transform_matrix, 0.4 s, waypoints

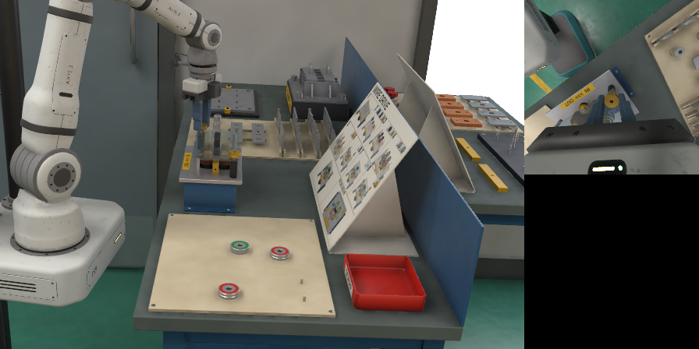R 312 355 134, 1 0 -100, 35 94 0, 25. Base. Camera 641 -1261 685, -10 92 -38, 99 13 6
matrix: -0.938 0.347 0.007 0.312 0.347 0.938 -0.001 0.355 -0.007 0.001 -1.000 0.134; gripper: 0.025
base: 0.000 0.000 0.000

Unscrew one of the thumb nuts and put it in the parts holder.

matrix: -0.793 -0.609 0.002 0.312 -0.609 0.793 -0.004 0.355 0.001 -0.004 -1.000 0.135; gripper: 0.000
